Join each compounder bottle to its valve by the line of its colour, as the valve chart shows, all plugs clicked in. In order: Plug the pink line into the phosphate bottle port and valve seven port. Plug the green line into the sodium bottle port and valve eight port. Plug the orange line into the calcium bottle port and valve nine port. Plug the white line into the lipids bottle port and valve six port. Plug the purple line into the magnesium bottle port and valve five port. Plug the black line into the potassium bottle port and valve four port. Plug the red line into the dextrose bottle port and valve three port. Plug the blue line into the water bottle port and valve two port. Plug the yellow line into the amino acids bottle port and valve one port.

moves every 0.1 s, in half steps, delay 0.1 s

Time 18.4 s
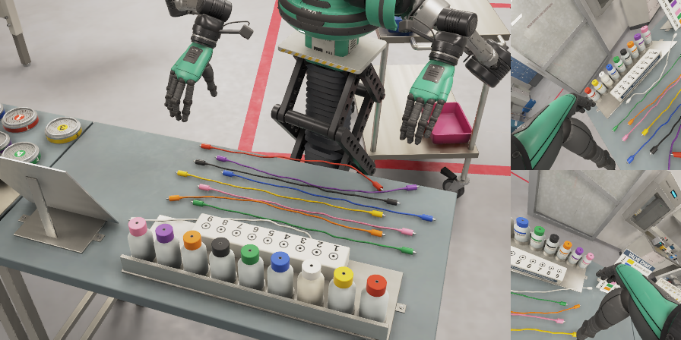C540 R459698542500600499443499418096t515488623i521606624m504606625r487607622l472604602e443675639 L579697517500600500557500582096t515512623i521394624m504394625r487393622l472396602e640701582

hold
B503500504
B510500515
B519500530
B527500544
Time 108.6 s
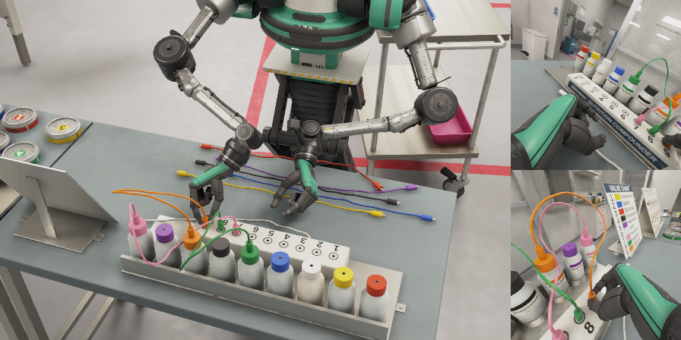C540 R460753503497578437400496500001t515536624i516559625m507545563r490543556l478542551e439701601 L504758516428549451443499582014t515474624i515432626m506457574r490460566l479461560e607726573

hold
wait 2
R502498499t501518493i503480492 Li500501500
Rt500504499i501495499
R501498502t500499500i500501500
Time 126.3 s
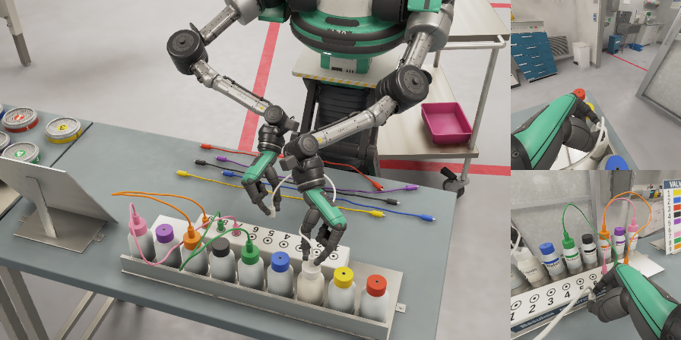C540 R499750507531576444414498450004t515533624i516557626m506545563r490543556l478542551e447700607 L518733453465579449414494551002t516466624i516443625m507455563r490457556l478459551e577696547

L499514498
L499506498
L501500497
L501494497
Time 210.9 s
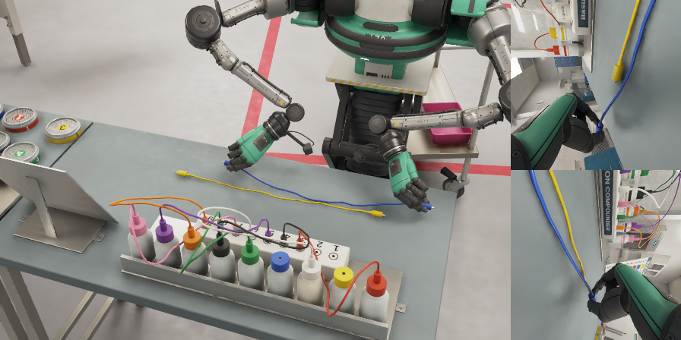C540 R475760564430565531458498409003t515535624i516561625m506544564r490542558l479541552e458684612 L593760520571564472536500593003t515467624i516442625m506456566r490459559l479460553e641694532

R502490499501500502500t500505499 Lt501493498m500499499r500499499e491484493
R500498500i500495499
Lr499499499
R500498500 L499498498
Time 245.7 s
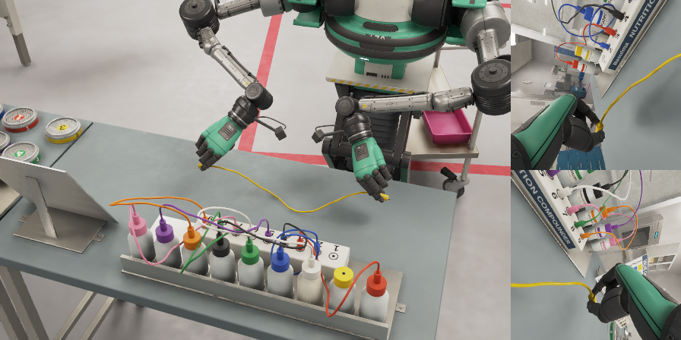C540 R463743540450585513454486412004t515533624i516558625m507545565r490542558l478541553e455689627 L566749516547587483519509598003t515467624i516442626m506456565r490459558l479459553e628684528

R575452404476514472500e522514416 L527470461500486536500
R577456403474514473500e527512414 L528476459500486536500
R577458403473516471500t502508498i501493498r499501499e532512417 L530482458498488537500
R578464403473516471500t502507498e539516419 L532488457498488537500
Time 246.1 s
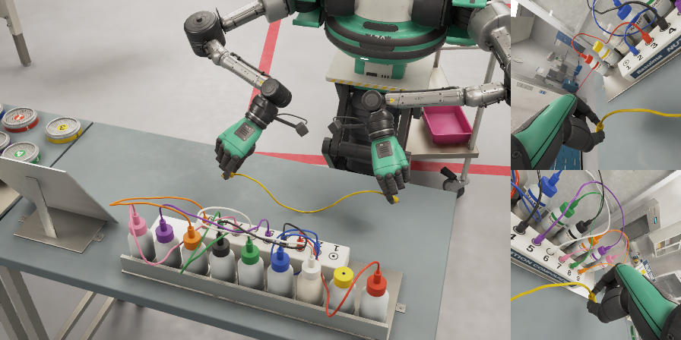C540 R479735519469595501441482421004t515533624i516558625m507545565r490542558l478541553e460692610 L570744508524596486506513599003t515467624i516442626m506456565r490459558l479459553e644682529

R578466403474516473500t501509497i501492497m500500499l500501499 L534490457498488537500
R578468403474514473500t501510497i501491497r500501499 L533496455501488538500
R578472403474514473500t501511497i502489496m500500498 L531502455501488538500
R578476403473514471500t501513496i502488495l500500499e562508430 L532508457500488536500
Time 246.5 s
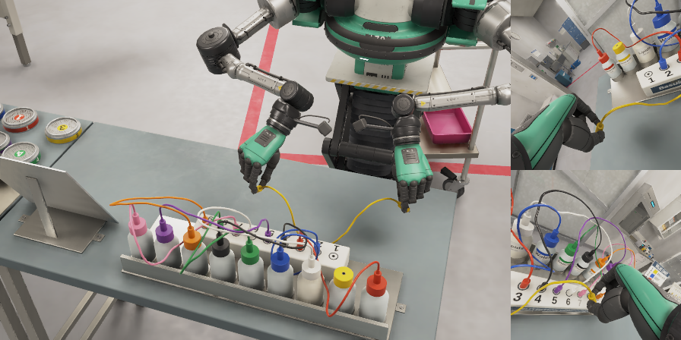C540 R496728498488598486429482432003t515533624i516558625m507545564r490543557l478542552e472695593 L576743499499599487494513599003t515467624i516442626m506456565r490459558l479459553e660683534

R578480403473516471500t501514496i502486495r500500499e567504432 L532510457498488537500
R578480401473516471500t502514495i502487495e573504436 L532514457498488537500
R577486399474516473500e582504438 L528516459499488539500
R577490399472516474500e586500443 L528518459499488539500r500499499
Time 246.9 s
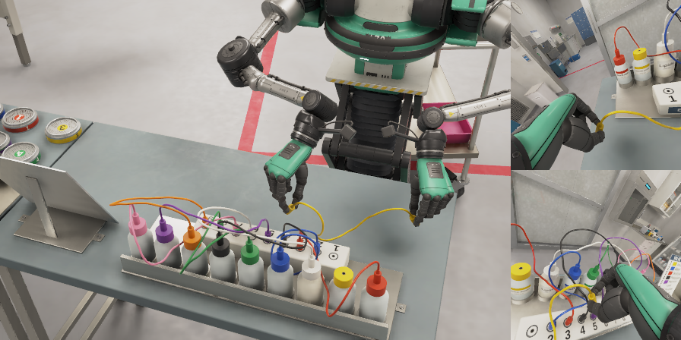C540 R513725477505595470419486443003t515534624i516558625m507545563r490543556l478542551e487695579 L581746490474595485482510598003t515467624i516442626m506456565r490459558l479459553e671684541

R575496398472516474500e592496449 L526522459500488536500
R571502401472514474500e598492453 L522520459498488537500t502491498i502509497
R560510411474514473500e593490463 L517518462498488537500t501492498i501508497
R546516427474514475500e581484472 L513516470499488534500t502490497i502510496r500499499l500499499
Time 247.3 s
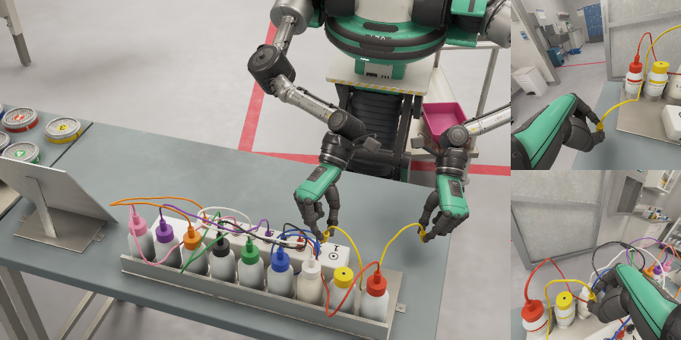C540 R529725457519586452411494454003t516534624i516558625m507545563r490543556l478542551e507694570 L584750481451585482472504596003t515467625i516443626m506456565r490458558l479459553e676686546

R530520445478512480500e559482482 L507512478500492525500t501492498i501508498m500500499
R515518463485508486500e542482487 L503504484500494519500
R503516478490506491500e523490494 L499502490500496511500
R498508488e511492496 L498500494498498507500i501508497l500500501
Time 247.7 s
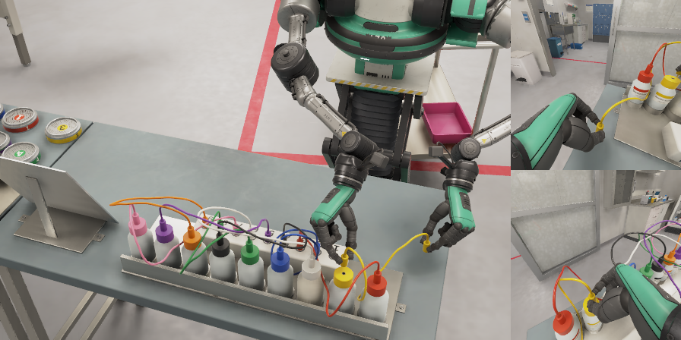C540 R534728447525577442408499461003t516534624i516558625m507545563r490543556l478542551e517690567 L585751477440577480467499594003t515467625i516442626m506456564r490457557l478458552e677688547

Rt501509498i502491497e502496499
R497500499498500501500t501505499i501495499
Rm500500501r500500501l501500501
hold
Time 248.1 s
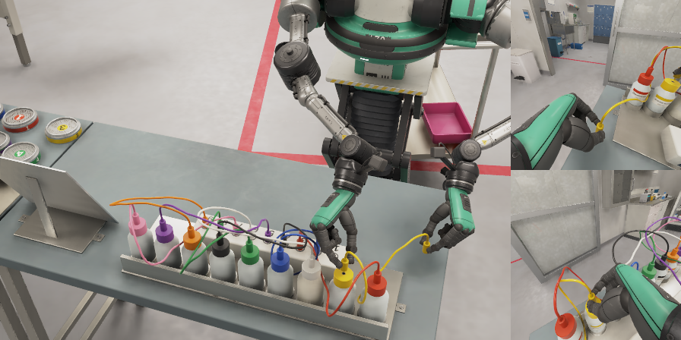C540 R533729447525576440408499461004t516533624i516558626m507545563r490543556l478542551e517690566 L585751477439576479467499594003t515467625i516443626m506456564r490457557l478458552e678688547

hold
R501500502
R503502501
R501506502e499494498
R501506502e499492498
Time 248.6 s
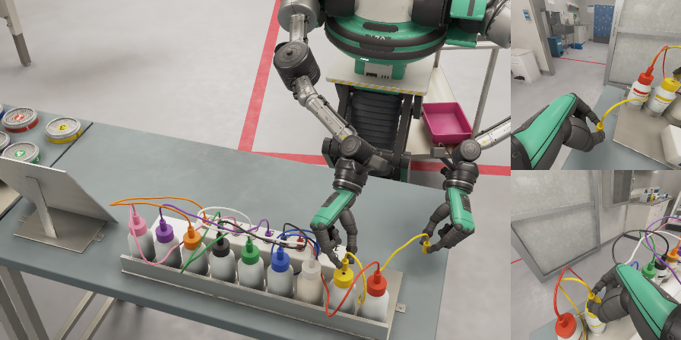C540 R534730447525576440408499461004t516533624i516558626m507545564r490543557l478542552e517690566 L584751477439576479467499594003t515467625i516443626m506456564r490457557l478458552e677688547

R498504501e499494498
R500506500e501496497
R500506500e499496498
R500506500e499496498
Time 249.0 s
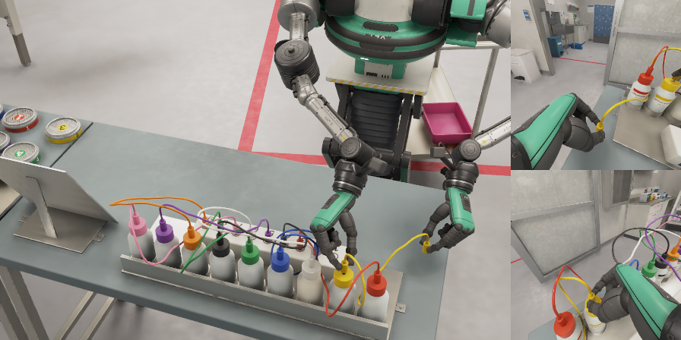C540 R534731447525576440408499461004t516533624i516558626m507545564r490543557l478542552e517688566 L584751477439576479467499594003t515467625i516443626m506456564r490457557l478458552e677688547

hold
Rt499507498i501492497m500500501
Ri501491497 L500498500
Rt499508498i501490497m499500500
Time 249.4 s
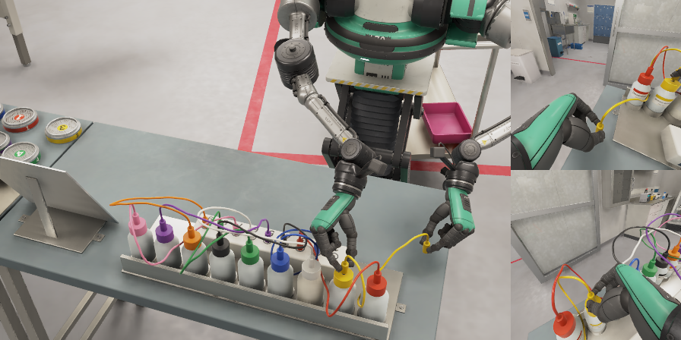C540 R534731447525576440408499461003t516533624i516558625m507545564r490543557l478542552e517688566 L584751477439576479467499594003t515467625i516443626m506456564r490457557l478458552e678688547

hold
R501504502t500514495i502485494
R501508504t501522492i504478490m501500500
R501512504t502525490i505475488r500500499e498498501
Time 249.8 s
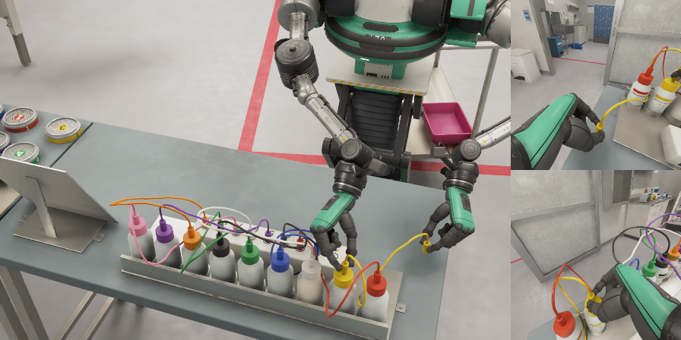C540 R534731447525576440408499461003t516534624i516557625m506545564r490543557l478542552e517688566 L585751477439576479467499594003t515467625i516443626m506456564r490457557l478458552e678688547

R501516504502500499500t502527489i505473487m500500499l500500499e502496499
R501520502t502528488i505472486e504500501
R503524501i505472486
R503528501
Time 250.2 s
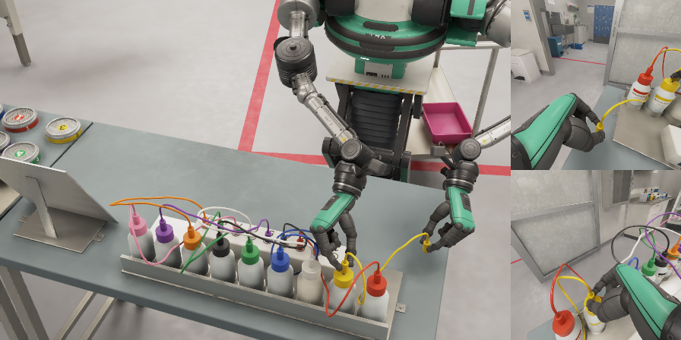C540 R533733447524576440408499461002t517534624i516557625m506545563r490543556l478542551e517688566 L585751477439576479467499594003t515467625i516443626m506456564r490457557l478458552e677688547

R504524501
R505522502
R504520501
R502514499
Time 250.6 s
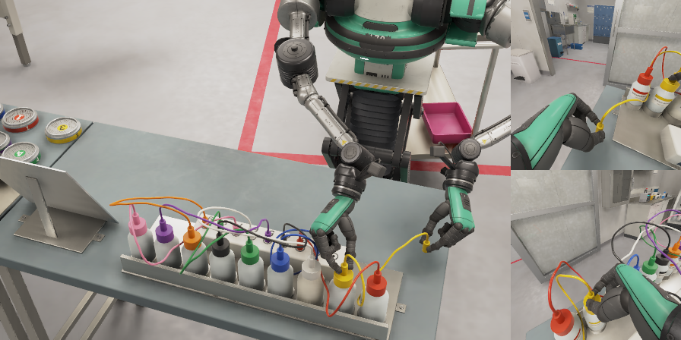C540 R533734447524576439408499461002t518535624i516557625m506545563r490543556l478542551e518688566 L584751477439576479467500594003t515467625i516443626m506456564r490457557l478458552e677688547

R502504499
R502498499
R502492499
R501492502
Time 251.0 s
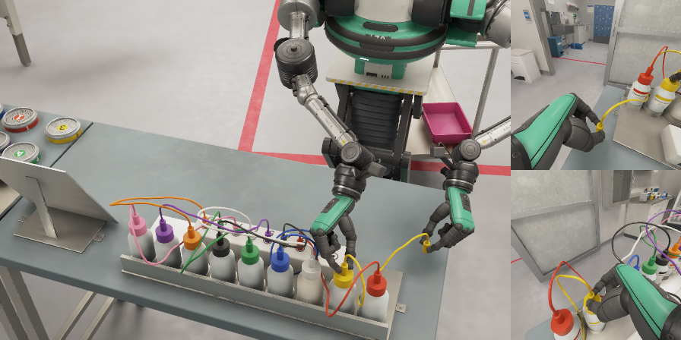C540 R533733447525576440408499461002t517534624i516557625m506545563r490543556l478542551e517688566 L584751477439577479467499594003t515467625i516443626m506456564r490457557l478458552e678688547

Rt501525490i505474488
Rt502527489i506472487
Rt502528488i506471486
hold
Rt501520492i504479490m500500502r500499502l500499501
R501496502t500504498i501496497m500500504r500498506l501499503
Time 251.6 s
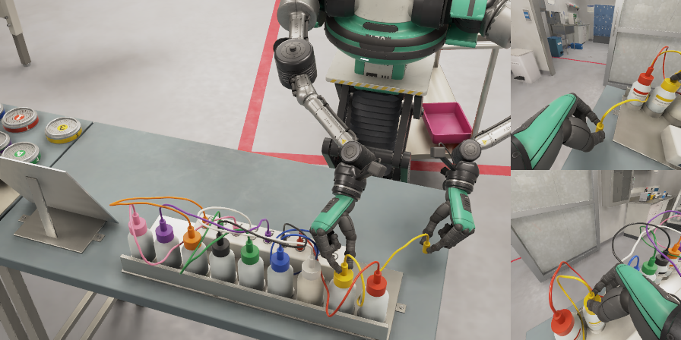C540 R533733447525577441408500461002t516534624i516557626m506545563r490543556l478542551e517688566 L584751477439576479467499594003t515467625i516443626m506456564r490457557l478458552e678688547

Rt499493500i499508499m500499510l501498507
R501496502t499492501i499510500m500499508r500499507l501499505
Rt499492501i499510501
Rt499496501i499505501m500500502r500500502l500500502
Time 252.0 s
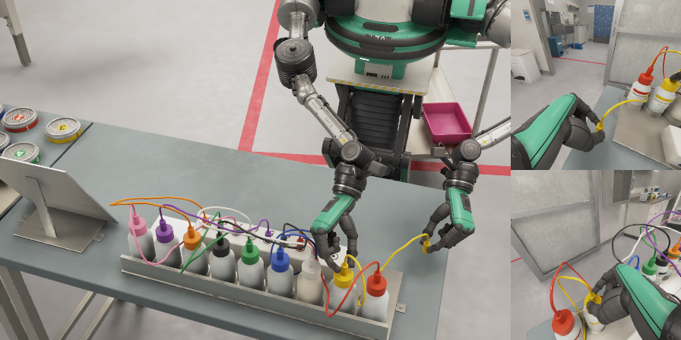C540 R534732447525576440408500461012t515528624i516565625m506543572r490540564l479540557e517687566 L585751477439576479467499594003t515467625i516443626m506456564r490457557l478458552e678688547

Rt500499500i500501500m500500502r500500502
Ri500499500r500500501l500500502
hold
R498498505
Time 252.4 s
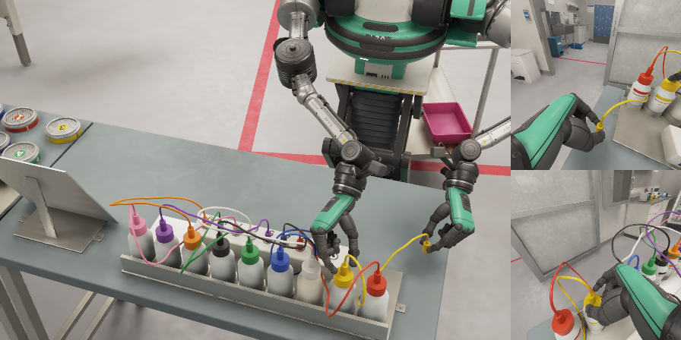C540 R534733447525577441408500461015t515526624i515568626m506543574r490540566l479539559e517688566 L584751477439576479467499594003t515467625i516443626m506456564r490457557l478458552e678688547

R493492515
R490486527 L498498501500498500500
R495486535497498499500 L488496502500494500500
R502486544495498498500 L474492505500488500500
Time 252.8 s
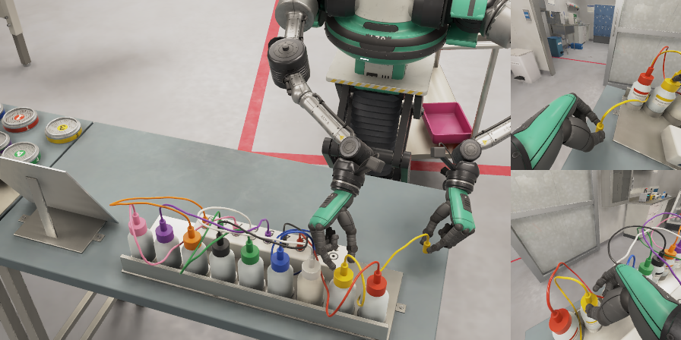C540 R533731451525576440408499461015t515526624i515568626m506543574r490540566l479540559e507688568 L584751477439576478466499594003t515467625i516443626m506456564r490457557l478458552e677688547

R506488566492496496500e418506531 L454486508498482501500
R502490592490496495500e399508546 L438480509499476503500e443516465
R490502611489494493500e390516562 L424478512499472503500t500491497i501508497m500500501e428518457
R476516619488494491500e395522575 L419480516498472501500i501508498e415522457
